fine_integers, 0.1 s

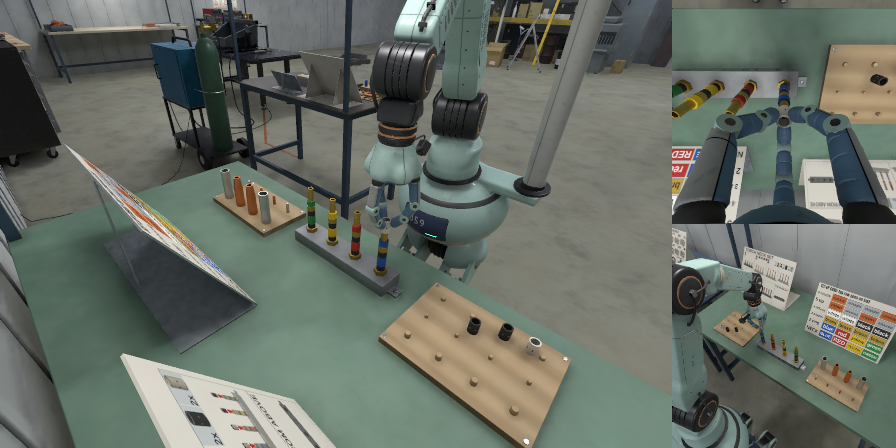R 402 107 161, 1 0 -100, 49 87 0, 13, tips 0 -15 146, 13 7 146, -12 7 146. Base. Camera 833 404 496, -59 -58 -56, -71 70 2
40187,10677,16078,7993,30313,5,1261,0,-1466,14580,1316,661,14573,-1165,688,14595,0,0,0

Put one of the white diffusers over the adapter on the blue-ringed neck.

40186,10677,15473,7994,30310,8,6,0,-488,14097,183,-21,13959,8,45,13902,-5,-17,0
